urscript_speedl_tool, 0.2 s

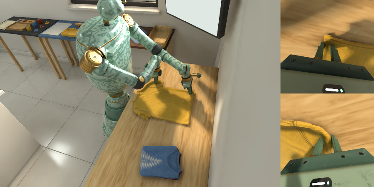R 47 999 1122, 1 100 2, 33 -2 94, 29. L 298 999 980, 28 95 -11, -34 -1 -94, 21. Base. Camera 1015, -6 71 70, 100 9 0

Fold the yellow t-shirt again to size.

speedl(in_tool([0.000, -0.016, -0.001, 0.02, -0.02, -0.01]), a=5) # right
rq_move(203) # right
speedl(in_tool([-0.001, 0.014, 0.000, 0.00, -0.03, 0.00]), a=5) # left
rq_move(217) # left
set_base([0.000, 0.000, 0.00])
